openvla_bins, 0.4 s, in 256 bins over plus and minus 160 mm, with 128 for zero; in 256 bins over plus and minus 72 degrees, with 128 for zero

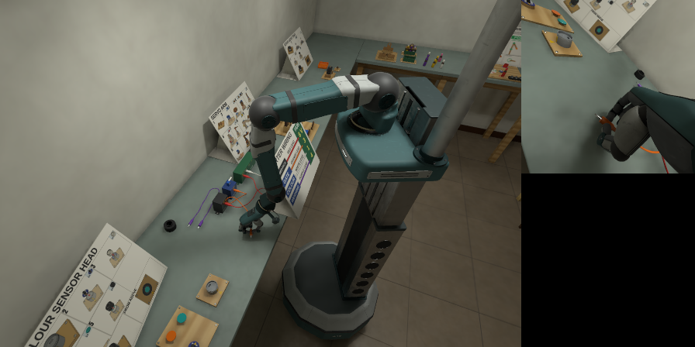R -41 252 1201, 7 78 63, -100 7 2, 0, tips 18 36 105, 19 55 108, 7 44 64. Base. Camera 1043, 0 -72 -70

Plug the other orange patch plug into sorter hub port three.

115 98 135 122 165 131 0 128 128 128 128 128 128 128 129 127 128 128 128
